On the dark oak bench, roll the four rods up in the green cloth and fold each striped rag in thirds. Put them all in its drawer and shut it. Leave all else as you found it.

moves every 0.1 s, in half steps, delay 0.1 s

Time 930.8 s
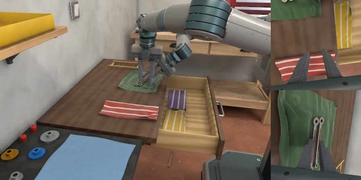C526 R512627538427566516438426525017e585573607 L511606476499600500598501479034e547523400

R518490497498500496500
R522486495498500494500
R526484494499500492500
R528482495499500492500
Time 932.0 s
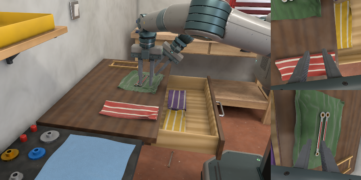C526 R527616540446583512422445529024e588561613 L511606476499600500598501479034e547522400

hold
R508494503
R503496501
hold
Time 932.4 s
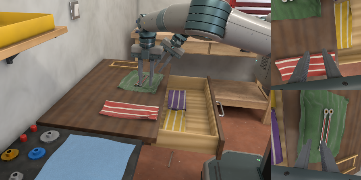C526 R530614541451586511419450530024e589559614 L511606476499600500598501479034e547522400

hold
R502498484498500496500 L491498495499500498500
R502498464500498494505 L480498489
R503498440500496489500 L464498482498500496500
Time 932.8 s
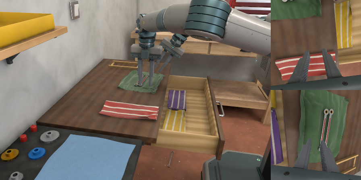C526 R530614540452587511418451530024e589559614 L510606476500600500598500479034e547523400

R503498425501494487500 L455498476500500496500
R503498410499494483500 L445498471500500494500
R505498403499494483505 L437498468500500494500
R501500400499494483500 L431498466498500494500
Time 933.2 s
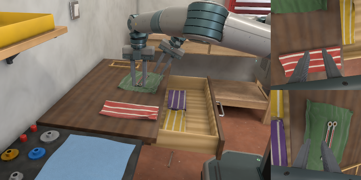C526 R530614526460591509413459527034e579558601 L501606471504600500598496479034e546526401

R500500402497494484500 L431498466498500494500e487520531
R497500406498496486500 L433498465498500494500
R494500409497496488500 L437498468
R492500410497496488500 L442498470499500498500
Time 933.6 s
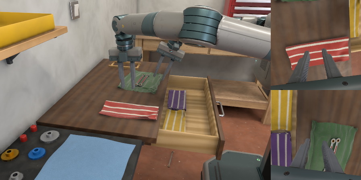C526 R529614510468594508409467525034e572558586 L489606466508600499597492479034e544529406

R490502409496496491500 L450498473
R489504407496496491500 L458500477
R489506407494496492500 L465502478
R489508407494496492500 L468502481
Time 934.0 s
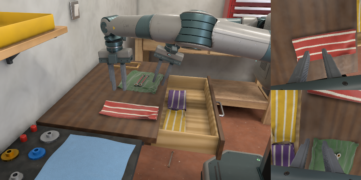C526 R527615494474596505407473524034e567558572 L481606461508600499597492478034e543532409

R489508407494496492500 L471504482
R487510408494496492500 L473508483501500502500
R486510410494498492500 L475510482503500501500
R487512412495498493500 L476510484
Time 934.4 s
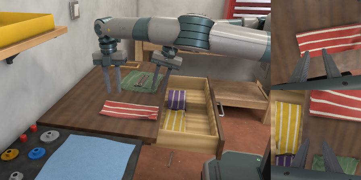C526 R525617479480598502405480522034e564559558 L476608458508600500597492479034e542535410

R489512416495498493500 L477510486503500501500
R489514422496498495500 L480510489503500501500
R489514428496498495500 L485510489
R492514434497498497500 L487508490503500501500
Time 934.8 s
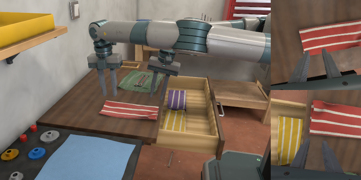C526 R523619467483599500404484522034e564560547 L473610456508600501597492478034e541537412

R492514440497498497500 L490506491
R493518447497500497500 L496502495501500502500
R493522453497500497500 L499500498
R494524459
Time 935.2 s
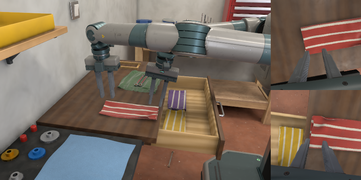C526 R521623456486599499403487522034e564562534 L471611454508600502597493478034e541539412

R497522467
R498514479
R501506491500500500500
hold
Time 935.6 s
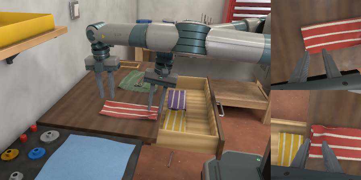C526 R520626451487599498403487522034e565564530 L471611454507600502597493478034e541539412

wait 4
L505496502
R503498503
hold
hold
hold
R503504503
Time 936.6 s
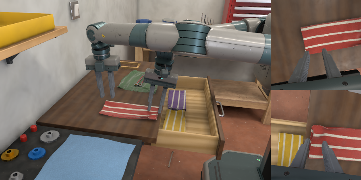C526 R520626451487599498403488522034e565564530 L471611455507600502597493478034e541539412

R503510503502500499500
R505518502506500498500
R507522501507500497500
R507520501
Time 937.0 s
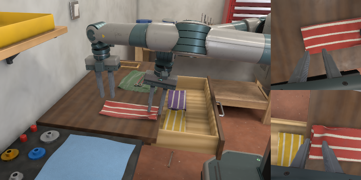C526 R520629452488599500403488521034e565565528 L471611455507600502597493478034e541539412

R506516504506500498500
R504510505
R504506505502500499496
R502506504
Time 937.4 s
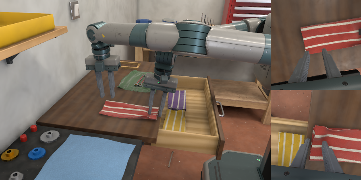C526 R521630451489599502403489521034e565565526 L471611454507600502597493478034e541539412

R500506504501500502494
R496504506
R490504506502502506495
R488504507
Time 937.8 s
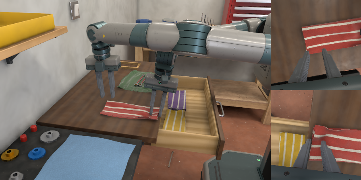C526 R521630451489599502403489521024e566565526 L471611454507600502597493478034e541539412

R488504507501500508495
hold
R492504506500500506500
hold
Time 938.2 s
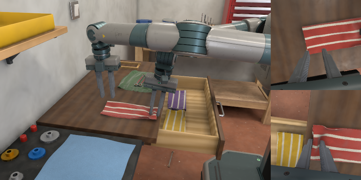C526 R520630452487599503403487521020e565565527 L471611455507600502597493478034e541539412

R492504506502502504500
hold
hold
hold
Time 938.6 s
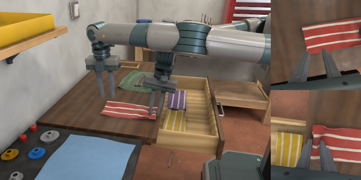C526 R520630452487599503403486521020e565565526 L471611454507600502597493478034e541539412

R495504504502500504494
R493504505502500504490
R495504504500500504500
R497504503500500504496
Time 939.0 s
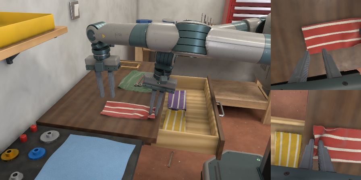C526 R519630452486599504403485521012e565565526 L471611455507600502597493478034e541539412

R497504503
R497504503502500504495
R497504503502502504495
R497504503501502502495
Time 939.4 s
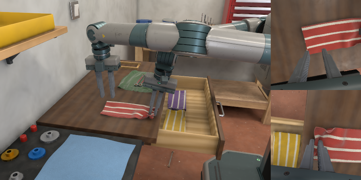C526 R518630452483599504404483521010e565564527 L471611455507600502597493478034e541539412

hold
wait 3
R501502502
R503498503
R507494501
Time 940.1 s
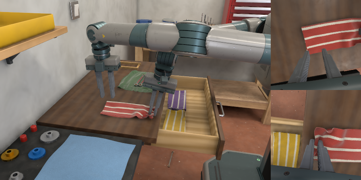C526 R518630452483599504404483521010e565564527 L471611454507600502597493478034e541539412

R513488499
R514486498
R514484498
hold
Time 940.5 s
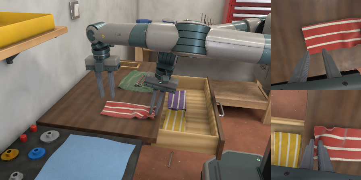C526 R519629452483598504404483521010e565564527 L471611455507600502597493478034e541539412

hold
hold
hold
R509498501 L508502503
R515498500 L513506505e498500505
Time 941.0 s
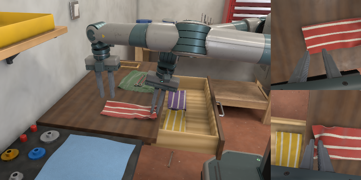C526 R520628452483599504404483521010e565563527 L471611455507600502597493478034e541539412

R521498498 L520510507497500499500
R527496497 L525514507
R533496495 L529516507497500497500
R536498493 L529520507497500497500
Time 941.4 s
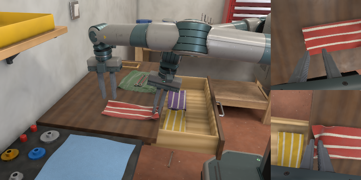C526 R523628451483598504404483521010e565563528 L474613455508600501597492478034e541538410

R538498493 L531522511497500497500
R540498492 L531522511497500497500
R541498494 L528522510
R539498494 L525520509497500499500
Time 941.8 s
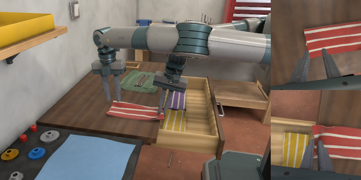C526 R529628450483598504404482522010e565564529 L478617457510600499597490479034e541539409

R534498494 L523522508
R531498496 L519520509
R524498496 L517522510
R518498497 L515520511
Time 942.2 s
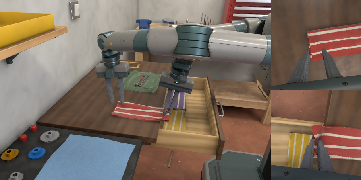C526 R534628449483598504404482521010e565564529 L481621458510599498597490479034e541540408

L515518509
L511514506
hold
hold
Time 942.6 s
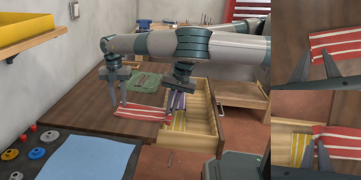C526 R536628448483598504404483521010e565564529 L483624459510599498597490479034e541541407

hold
hold
L503504503
L502512504
L502522506e493514518
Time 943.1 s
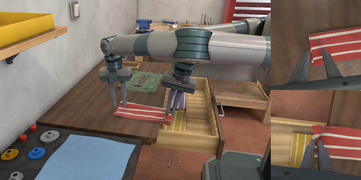C526 R536628448483598504404483521010e565564529 L483626459510599498597490479034e541542407

L500526506499500498500
L502524506
L502520506
L503512503
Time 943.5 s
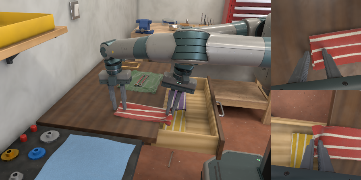C526 R536628448483598504404483521010e565564529 L483630460511599498597489479034e541544409

L503504501500500500496
hold
L504502500500500500496
L507502501499500498500
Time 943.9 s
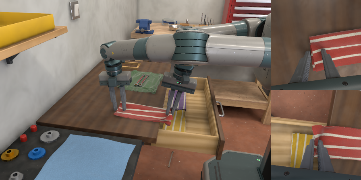C526 R536628448483598504404483521010e565564529 L483630460511599498597489479026e541544409

L509502501498500496496
L511502500
L513500499498500496496
L513502499500500496500
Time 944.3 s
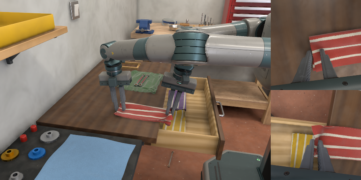C526 R536628448483599504404483521010e565564529 L484630460512599497597488479019e540544410

L513500499
L511502500498500496500
hold
L506502500
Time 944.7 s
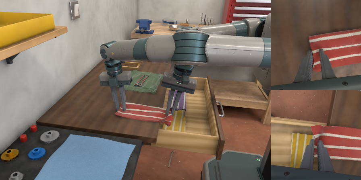C526 R536628448483598504404483521010e565564529 L484630460513599497597487479019e540545410

hold
hold
L506502500499500498497
L506502500499500498504
L508502499
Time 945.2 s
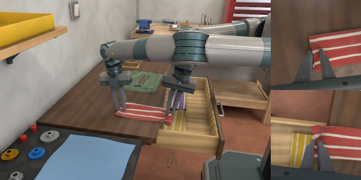C526 R536628448483598504404483521010e565564529 L484630460513599497597486479018e540545410

L506500500499500498505
L508500499
L509500501498500496504
L509500501
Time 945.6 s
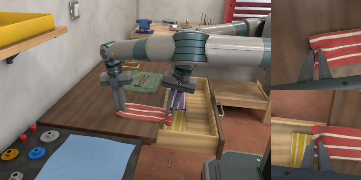C526 R536628448483598504404483521010e565564529 L485630460515599497597485479011e540545410

L508502499498500496490
hold
L506504498
hold
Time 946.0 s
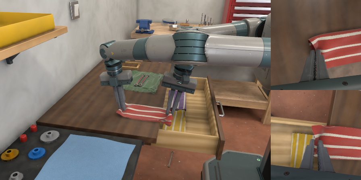C526 R536628448483598504404483521010e565564529 L486630460517599496596483479003e540545411

hold
L504504500
L504502500
L503500501501500502500
L504494500
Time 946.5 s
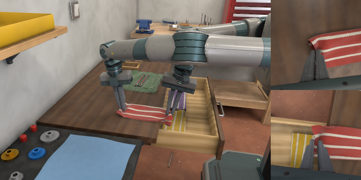C526 R536628448483598504404483521010e565564529 L486630460516599496596483479003e540545410

L504488500502500504500
L503484501502500504500
L503482501502500506500
L502484499
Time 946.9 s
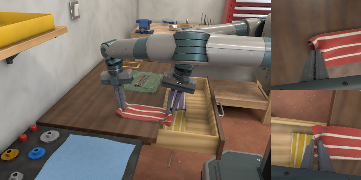C526 R536628448483598504404483521010e565564529 L486628460515599497597485479003e541543408

hold
hold
hold
R503488501 L503488503
R503476501 L503476503
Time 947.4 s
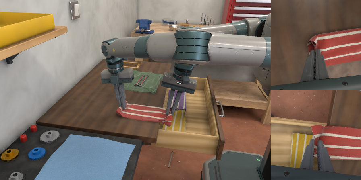C526 R536628448483599504404483521010e565564529 L486627459514599498597486479002e541543407

R503462501 L503464501e501480508
R503454503 L503454501
R503450503 L503450501
R503450503 L504452500
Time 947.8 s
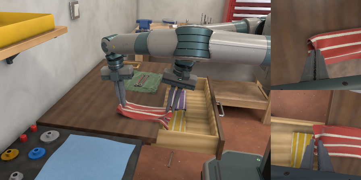C526 R536622448483598504404483521010e565560529 L486621460513599498597486479002e542538407

R503458501 L503460501
R505468502500498500500 L504468500
R513480510500492500500 L512480497498494501500
R522488521499486498500 L522488495498486501500
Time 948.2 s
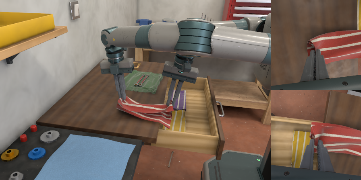C526 R536616448483598504404483521010e565557529 L486616459514599498597486479002e542536407

R539494536499474498500 L535494490498476501500
R551498550500466496500 L547498487500466500500
R561500557500460494500e494520574 L556498483500460500500e517486447
R562500561500458494500e498522577 L560500483500456500500e521482446
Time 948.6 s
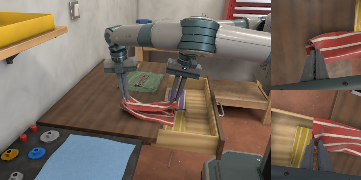C526 R541615453483599502402483509010e564557536 L491615458513599498599487490002e544534402

R559502558500458494500 L560500483499458498500
R554502556500460494500 L559500486499460498500
R548502552500462494500 L558500484499462498500
R545502550500464496500 L559500486500464500500
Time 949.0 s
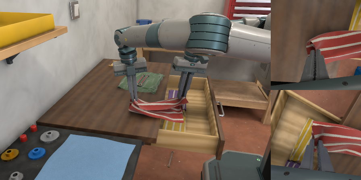C526 R550616463486599497402486486010e564560548 L500615455513599501598487514002e547531392

R544502549500464496500 L561502485498464501500
R542502548500464496500 L562502487497464499500
R540502548500464496500 L564502488497464499500e520486465
R539504546500464496500 L564504488497464499500
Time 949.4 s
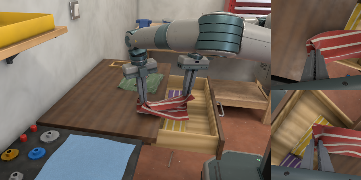C526 R558616471489599494408488463010e565561560 L511616452512599503592488537002e552529382

R537504547500464496500 L567502489497464499500
R536504545500464496500 L568502491497464499500
R534504544500464496500 L570504490496464500500
R533504543498464496500 L570504492496464500500
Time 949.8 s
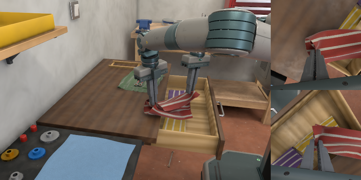C526 R564617479493599492417490444010e566563569 L522617450511599504582489555002e556527376

R531506543498464496500 L573506493496464500500e518488475
R529506542500464496500 L573506493497464499500e519488477
R528506540500464496500 L574504495497464499500
R528506540500464496500 L576506496495464498500
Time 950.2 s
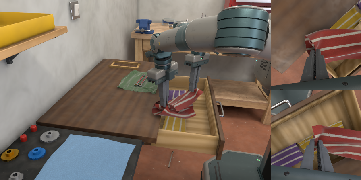C526 R569618486497600491431491428010e569565576 L533618449510599504569490572002e560524372

R527506539498464496500 L577506498496464500500
R526508537498464496500 L578508500495464498500
R526508537498462496500 L585506501495462498500e505510487
R524508536498460496500 L588506502495460498500e503514488
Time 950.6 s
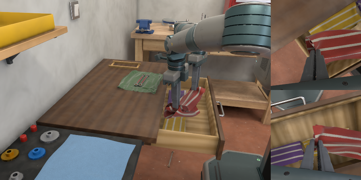C526 R573620492501599490447492416010e571567583 L546620449509600504553492585002e562523369

R524506536499458498500 L593508504495458498500
R524508536499458498500 L594508506495458498500
R523508529499464498500 L584508508495464498500
R518512523499472498500 L568512506496472500500
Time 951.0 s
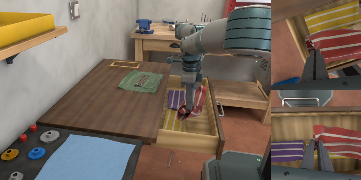C526 R576621497504599490466492406010e573568587 L559621449509600503534494594002e562524368

R514520513501482497500 L545520503496482500500
R511530506 L526530500
R510544502 L515544500
R509558501501500502500 L511556500498500501500
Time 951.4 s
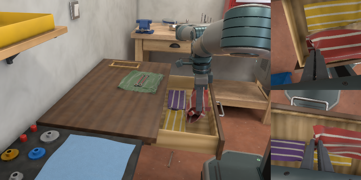C526 R578625500507599490478492403009e575572589 L568625450509600501521497598002e560526371

R507568501502500504500 L508568499499500503500e476560510
R507574501 L506572500e477570507
R507574501 L506574500499500503500e478570505
R506570500501500502500 L504570500e480558510
